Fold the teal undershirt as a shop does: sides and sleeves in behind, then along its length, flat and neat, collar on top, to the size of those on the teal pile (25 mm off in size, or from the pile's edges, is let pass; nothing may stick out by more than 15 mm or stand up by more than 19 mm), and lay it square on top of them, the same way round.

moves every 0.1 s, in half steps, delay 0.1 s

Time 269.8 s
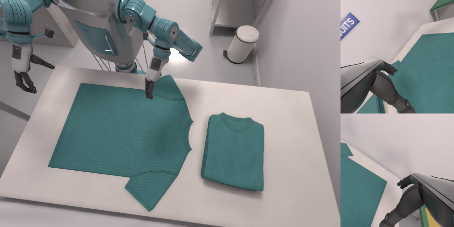C567 R377632344500600500465500406096t515488623i521606624m504606625e328617399 L484648347500600500535500594096t515512623i521394624m504394625e526654402

hold
E500490
E499465
E499433
E499408
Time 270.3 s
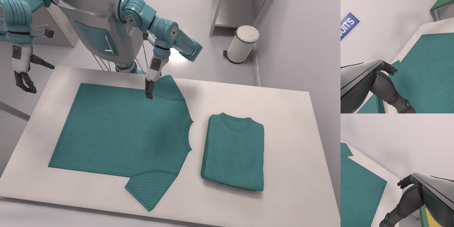C567 R377632344500600500465500406096t515488623i521606624m504606625e328617399 L484648347500600500535500594096t515512623i521394624m504394625e526654402

E499401
E499415
E499446
hold
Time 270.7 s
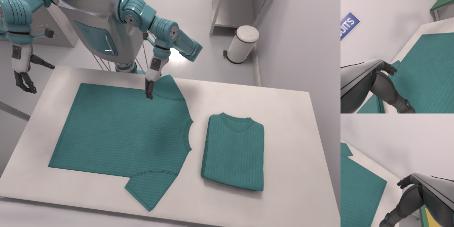C567 R377632344500600500465500406096t515488623i521606624m504606625e328617399 L484648347500600500535500594096t515512623i521394624m504394625e526654402

hold
hold
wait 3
E498500
E483507
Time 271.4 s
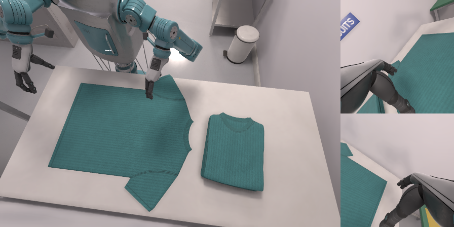C567 R377632344500600500465500406096t515488623i521606624m504606625e328617399 L484648347500600500535500594096t515512623i521394624m504394625e526654402

E456520
E422535
E392549
E372558
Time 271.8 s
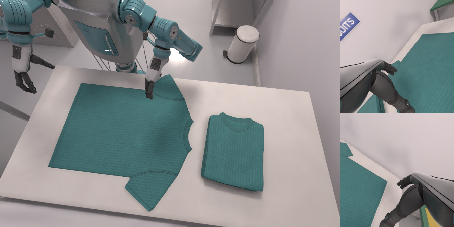C567 R377632344500600500465500406096t515488623i521606624m504606625e328617399 L484648347500600500535500594096t515512623i521394624m504394625e526654402

E364561
E370558
E390549
E422535
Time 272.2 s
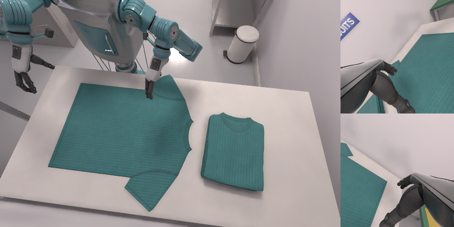C567 R377632344500600500465500406096t515488623i521606624m504606625e328617399 L484648347500600500535500594096t515512623i521394624m504394625e526654402

hold
hold
hold
hold
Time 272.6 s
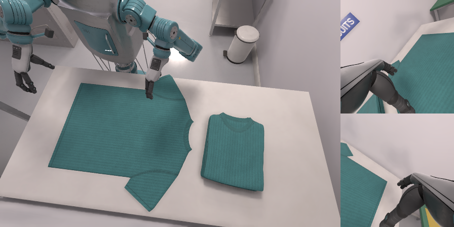C567 R377632344500600500465500406096t515488623i521606624m504606625e328617399 L484648347500600500535500594096t515512623i521394624m504394625e526654402

hold
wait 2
B499501503
B493506515
B485513533
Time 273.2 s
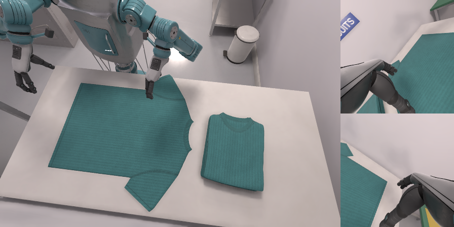C567 R378632343500600500466500406096t515488623i521606624m504606625e331617398 L485648348500600500534500594096t515512623i521394624m504394625e528654405

B478518549
B474521557
B474521556
B479518548
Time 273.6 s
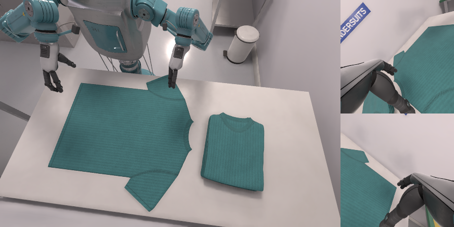C567 R408632347500600500480500402096t515488623i521606624m504606625e355617393 L514648367500600500520500598096t515512623i521394624m504394625e549654432

B486512533
B494505514
hold
hold
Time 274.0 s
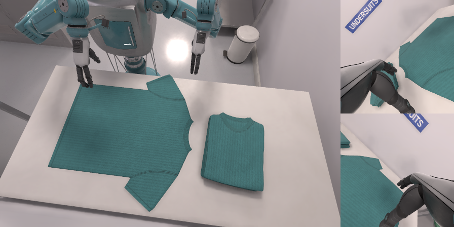C567 R425632350500600500488500401096t515488623i521606624m504606625e364617392 L528648379500600500512500599096t515512623i521394624m504394625e555655443

hold
hold
hold
hold
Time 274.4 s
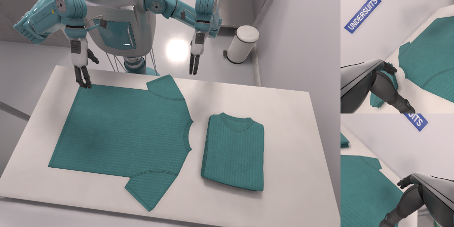C567 R424632350500600500488500401096t515488623i521606624m504606625e364617392 L527648379500600500512500599096t515512623i521394624m504394625e555654442

R500498500
R500490502e506500501 L500490502e500492500
R500474502e513496505 L500474502e498478500
R500458502498500500500e517484510 L500458502e498462502
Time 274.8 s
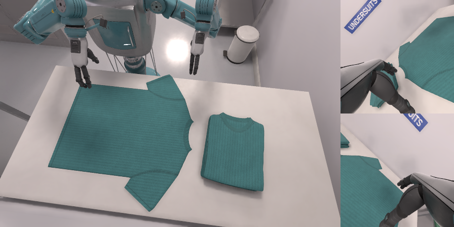C567 R424630350500600500488500401096t515488623i521606624m504606625e365617392 L527647379500600500512500599096t515512623i521394624m504394625e555652442

R500448502e520472514 L500448502498500500500e500450504
R500442502e520466514 L500442500e504442504
R500448500e517466512 L500448500e504444502
R500458498e513470511 L500458500e502454502
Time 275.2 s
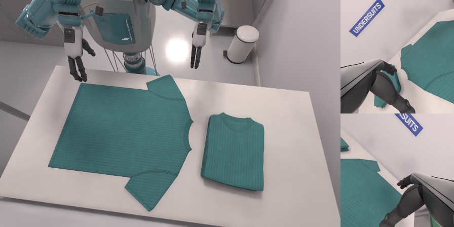C567 R424619351500600499488499401096t515488623i521606624m504606625e369610395 L527635379500600499512501599096t515512623i521394624m504394625e556640443

R500466498e511474511 L500464500e500460504
R500464500e511472511 L500464498e500460504
R500466500500500500500e511472511 L500464498e500460504
R500468498e509474511 L500468498e498462504
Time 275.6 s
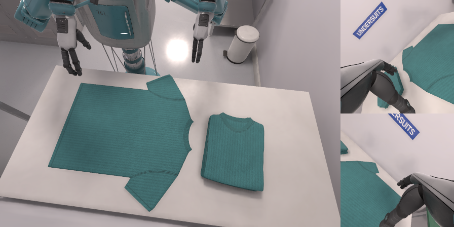C567 R424611350500600500488500401096t515488623i521606624m504606625e372604397 L527627379500600499512501599096t515512623i521394624m504394625e556632443

R500478498e505478510 L500476498502500500500e497470506
R500492498e503490506
hold
hold
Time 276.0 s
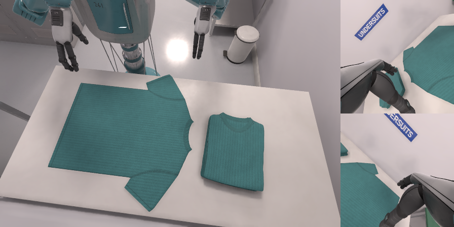C567 R424607350500600500488500401096t515488623i521606624m504606625e372601399 L527623379500600500512500599096t515512623i521394624m504394625e555627444

hold
hold
R491508507t500503501i500497501m500497500e484502498 L498510502t500497501i500503501m500503500
R479518512t500508501i500492501m500491500e464506498 L494522503t500492501i500508501m500509500e497514512
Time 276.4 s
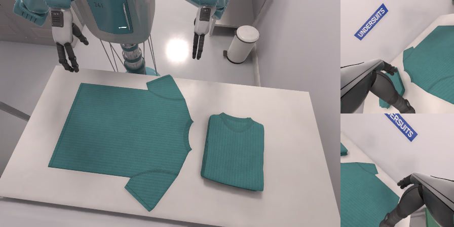C567 R424607350500600500488500401096t515488623i521606624m504606625e371602399 L527623379500600500512500599096t515512623i521394624m504394625e555628444

R470528517502500500500t500512501i500489501m500488500e452510499 L492532501t500488501i500511501m500512500e498514524
R466534521t500512500i500488500m500488500e446512501 L490536503t500488500i500512500m500512500e501508530
R462542524t500511500i500489500m500488500e438514504 L490542505t500489500i500511500m500512500e499516530
R458546524t500512500i500489500m500488500e430510507 L488546505t500488500i500511500m500512500e493526527
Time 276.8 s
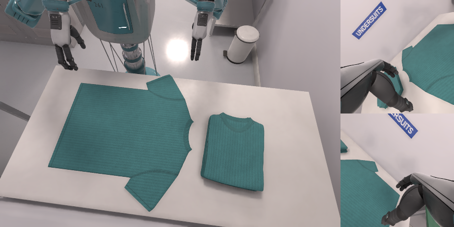C567 R417614354500600500488500401076t515501624i521592626m504593625e359604399 L525631379500600500512500599076t515498624i521408626m504407625e555631450

R454550527t500514500i500489500m500488500e425506512 L484552504t500486500i500511500m500512500
R453556529t500512500i500489500m500488500e423504516 L482558506t500488500i500511500m500512500
R451562531t500511500i500489500m500489500e420500522 L483560508t500490500i500511500m500511500
R449568531t500505499i500496499m500498499e416496528 L481562508t500495499i500504499m500502499
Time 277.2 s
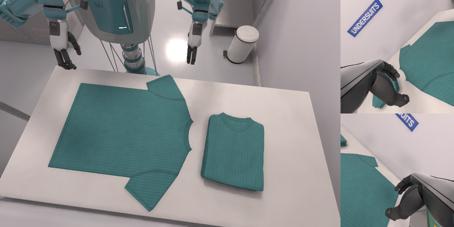C567 R408626360500600500488500401046t515516624i521578626m504577625e343605403 L522642380500600500512500599046t515484624i521422626m504423625e551639455

R447572533t500499500i500498500m500499500e423512532 L477566508t500501500i500502500m500501500
R447576533t500501500i500498500m500498500e435534533 L475570509t500498500i500502500m500502500
R447580531t500508499i500493499m500496500e441544536 L475570509t500492499i500507499m500504500
R449580531t500501500i500498500m500499500 L475568511498500500500t500499500i500502500m500501500
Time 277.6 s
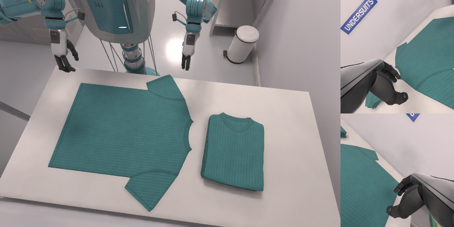C567 R396641367500600500488500401039t515519624i521573625m504574625e328611410 L517657382500600500512500599039t515481624i521427625m504426625e546647463

R451582531t500504500i500497500m500498500 L473568511t500496500i500503500m500502500
R453584531t500498500i500503500m500500501 L471568511t500502500i500498500m500500501
R455584529t500499500i500502500m500499500 L473568511t500501500i500498500m500500501
R458584526m500501500 L473566513m500499500
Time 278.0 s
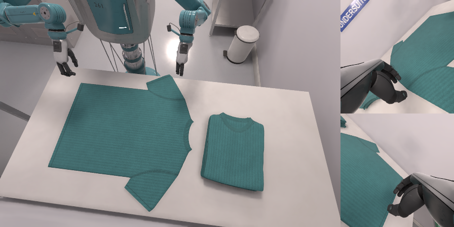C567 R386659374500600500488500401034t515523624i521571625m504572626e318620421 L512672385500600500512500599034t515477624i521430625m504428626e540653471

R460582524 L474562517
R464580524 L474560519
R468578521 L474556519
R472574519 L474552521
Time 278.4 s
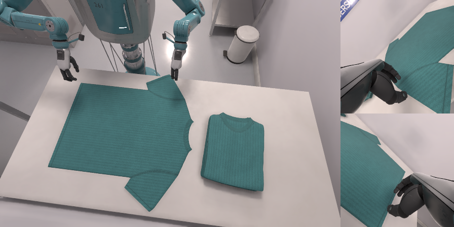C567 R378677379500600500488500401036t515522624i521572625m504573625e311627431 L506685388500600500512500599036t515478624i521428625m504427625e533657478

R476568517 L476548521
R477564514 L478542520
R481558512 L480538518
R483552512 L483534516
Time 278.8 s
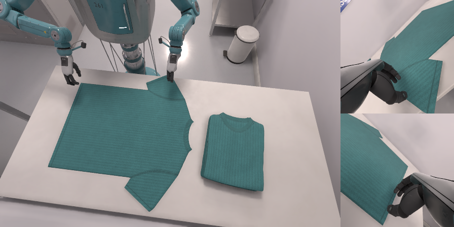C567 R373691383500600500488500401036t515522624i521572625m504573625e309632438 L501695393500600500512500599036t515478624i521428625m504427625e528659484

R487542509 L485528514
R491534507 L487522511
R494520505 L493512507
hold
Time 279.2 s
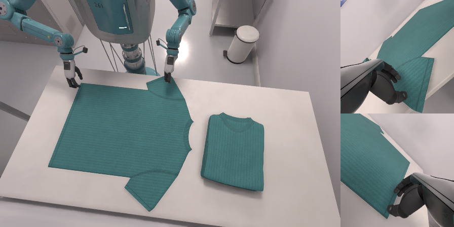C567 R370700385500600500488500401036t515522624i521572625m504573625e309635440 L498700396500600500512500599036t515478624i521428625m504427625e525660488

hold
hold
R500504498 L502504500
R500510498 L502508498
R500516498 L502514498
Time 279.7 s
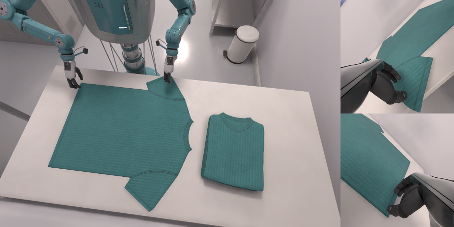C567 R370701385500600500488500401036t515522624i521572625m504573625e309635440 L499701396500600500512500599036t515478624i521428625m504427625e525660488

R500518498e504500496 L502516498
R500520496 L502518498
R498520496 L502520498
R498520498 L502520498
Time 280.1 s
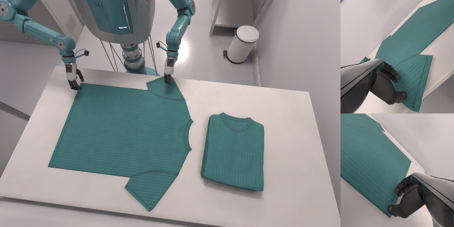C567 R370704384500600500488500401036t515522624i521572625m504573625e309635440 L499704395500600500512500599036t515478624i521428625m504427625e524660488

R500520498 L502518498
R500516498 L500514498
R500512496 L500512500
R500506498
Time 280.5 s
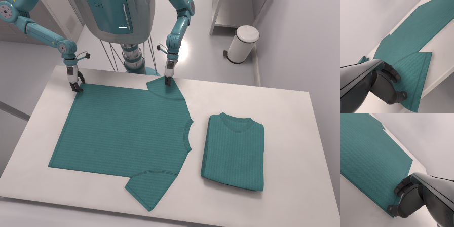C567 R370708383500600500488500401036t515522624i521572625m504573625e311637440 L499708395500600500512500599036t515478624i521428625m504427625e523660488

L500502500
hold
hold
R500502500 L500502500
R500504500 L500506500
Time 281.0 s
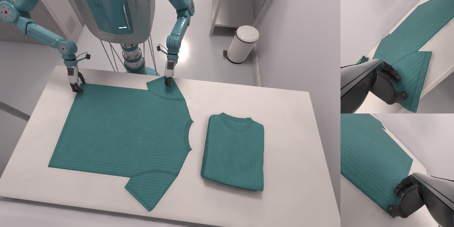C567 R370709383500600500488500401036t515522624i521572625m504573625e311637440 L499709395500600500512500599036t515478624i521428625m504427625e523660488

R500504500
hold
Rm500499500
hold
R500502500
R500504500 L500502500
R500506500 L500504500
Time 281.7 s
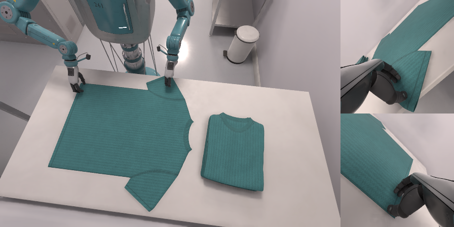C567 R370710383500600500488500401035t515522624i521572625m504572625e311638440 L499710395500600500512500599036t515478624i521428625m504427625e523660488

L500504500
hold
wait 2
R500504502498500500500i500501501 L500502500498502500500m500501500
Rm500501501 L500504500496502500500
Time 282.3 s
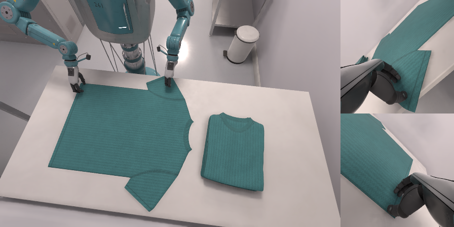C567 R370710383500600499488499401035t515522624i521572625m504572625e311638440 L499710395500600499512501599036t515478624i521428625m504427625e523660488

R500502502498500498500t500499501 Lt500501501
Rm500501500
R500504500500500500500
hold
hold
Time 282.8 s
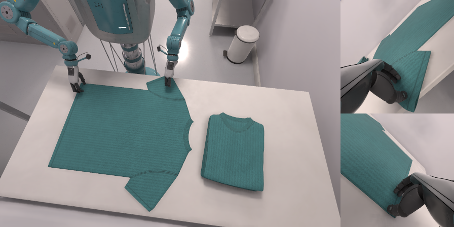C567 R370710383500600498488498401036t515522625i521572626m504573625e311638441 L499710395500600498512502599036t515478625i521428625m504428625e523660489

R498504498t500503500i500495500m500497500 L500504498t500497500i500502500m500503500
R497504494t500506500i500493500m500495500 L499504494t500494500i500504500m500505500
R499504492i500493499 L499504492i500504500m500505500
R499504492t500506499i500494499m500495500 L499504492t500494500i500504500m500505500
R499504492t500505500m500495500 L499504492t500495500i500504500m500504500
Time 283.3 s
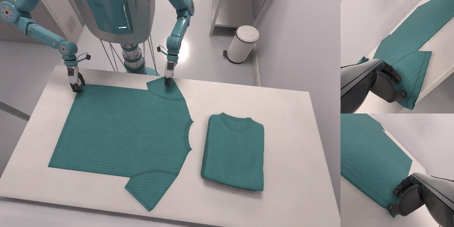C567 R370710382500600498488498401026t515526625i521566626m504568625e311638440 L499710394500600498512502599027t515474625i521432625m504433625e523661487

R499504492t501506498i500496499m500499499 L499504494i500504500
Rt502515495i500490497m500497498 L500504496t501494498
Rt502521493i499486496m500494498 Lt502485495i500508497m500505498
Rt501515495i499490497m500495499 L500504498t502481494i500511497m500507498
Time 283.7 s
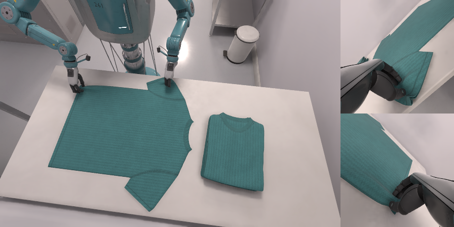C567 R370710381500600498488498401008t516537622i521558624m504564624e311638440 L499710393500600498512502599017t515468624i521436625m504436625e523661486

Rt500506499i500495499m500498500 Lt501489497i500507498m500505499
Rt500503500i500496499 Lt500498500i500502500m500501500
Rt500500501i500498500m500501501 Lt500501501i499500500
Rt500498501i500499500 Lt499503502i500499501
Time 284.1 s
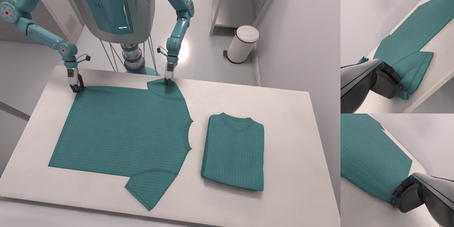C567 R370710381500600498488498401004t516540622i521556624m504561624e311638440 L499710393500600498513502599004t516459622i521441624m504441624e523661486

Rt500497501 Lt499504502i500498501m500500501
Rt500497501i500501501m500500501 Lt499504501
Rt499497501 Lt500503501
Rt499497501m500501501 Lt500503501
Li500499501
Rt500504499i500497499m500499500 Lt500497499i500502500m500502500
Rt501513496i500491497m500495499 Lt501487495i500509497m500505498
Rt503523491i499485494m500492497 Lt503477490i499515494m500508496
